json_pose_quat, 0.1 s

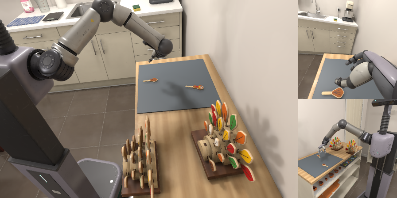R 445 -432 156, 12 61 -79, 98 -20 0, 28, tips 13 12 105, 12 67 105, 6 36 62, -9 34 55. Base. Camera -465 -689 712, 70 24 -67, 23 -97 -11
{"arm": {"position": [0.445, -0.432, 0.156], "rotation": [0.207, -0.732, -0.598, -0.254], "gripper": 0.028, "thumb": [0.013, 0.012, 0.105], "index": [0.012, 0.067, 0.105], "middle": [0.006, 0.036, 0.062], "ring": [-0.009, 0.034, 0.055]}, "base": [0.000, 0.000, 0.000]}

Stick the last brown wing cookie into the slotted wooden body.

{"arm": {"position": [0.442, -0.433, 0.117], "index": [0.012, 0.068, 0.105]}}
